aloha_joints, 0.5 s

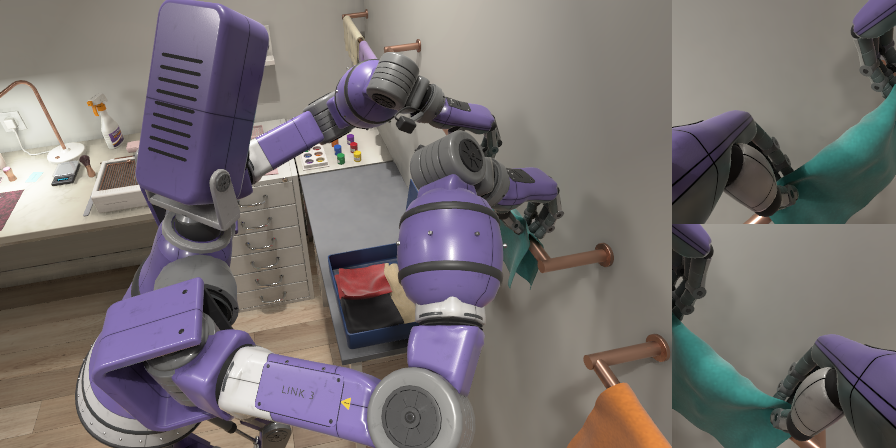R joints 123 38 -66 105 61 -88 54, 561 -88 1264, 28 4 -96, 95 15 28, 2, tips 15 37 123, 21 54 125, 4 55 125, -12 54 122. L joints 115 33 -55 105 55 -96 50, 557 81 1265, 27 -5 -96, -95 15 -27, 3, tips 15 -37 124, 21 -56 125, 4 -55 125, -13 -52 121. Torso joints 459. Base. Camera 214 -586 1757, 9 75 -65, 98 -17 -6
[2.011, 0.573, -0.951, 1.840, 0.968, -1.670, 0.879, 0.04, 0.015, -0.037, 0.124, 0.021, -0.056, 0.125, 0.004, -0.055, 0.125, -0.013, -0.052, 0.121, 2.150, 0.655, -1.148, 1.836, 1.068, -1.536, 0.940, 0.02, 0.015, 0.037, 0.123, 0.021, 0.054, 0.125, 0.004, 0.055, 0.125, -0.012, 0.054, 0.122, 0.459, 0.000, 0.000, 0.000]

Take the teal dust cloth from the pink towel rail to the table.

[2.020, 0.568, -0.947, 1.833, 0.975, -1.677, 0.876, 0.03, 0.015, -0.037, 0.123, 0.021, -0.056, 0.125, 0.004, -0.054, 0.124, -0.013, -0.053, 0.122, 2.159, 0.653, -1.143, 1.833, 1.075, -1.544, 0.937, 0.00, 0.015, 0.038, 0.123, 0.021, 0.053, 0.125, 0.004, 0.053, 0.125, -0.013, 0.054, 0.122, 0.459, 0.000, 0.000, 0.000]
